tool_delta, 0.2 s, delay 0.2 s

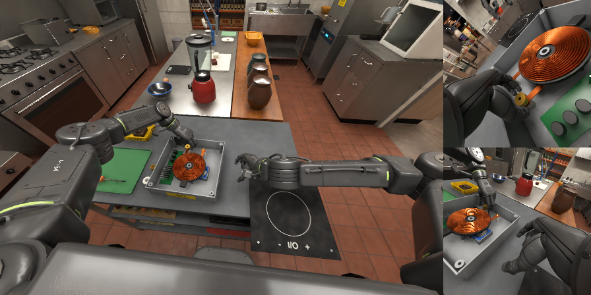R 59 476 269, -43 90 -2, -6 -1 100, 40, tips 12 3 105, 13 75 105, 5 36 62, -8 34 56, -17 33 50. L -168 568 459, 0 100 0, -96 0 26, 36, tips 13 -15 104, 20 -64 105, 5 -64 105, -9 -34 56, -18 -33 50. Base. Head 6 52. Camera 629, 0 78 62, 100 0 0

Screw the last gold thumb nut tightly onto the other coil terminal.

R500500500500500500499t500501500i500500500m500500499r500500500l500500500 L501501467500500498503t500502500i500499500m500498500l500500500 B500500500
